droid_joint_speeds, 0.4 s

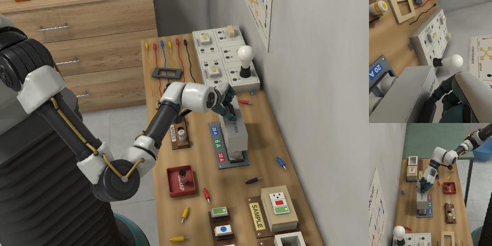R joints -5 42 112 38 -51 -45, 480 -402 148, 46 -40 -79, 66 75 0, 29, tips 15 16 124, 15 76 125, 7 45 62, -10 42 56, -22 42 51. Torso joints 423. Base. Camera -320 -1013 1093, 50 51 -70, 66 -74 -7

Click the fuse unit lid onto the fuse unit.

[-0.01, -0.19, -0.18, -0.05, 0.12, -0.21, 0.86, 0.000, 0.000, 0.000, 0.000, 0.000, 0.000, 0.000, 0.000, 0.000, 0.000, 0.000, 0.000, 0.000, 0.000, 0.000, 0.000, 0.000, 0.000, 0.000]
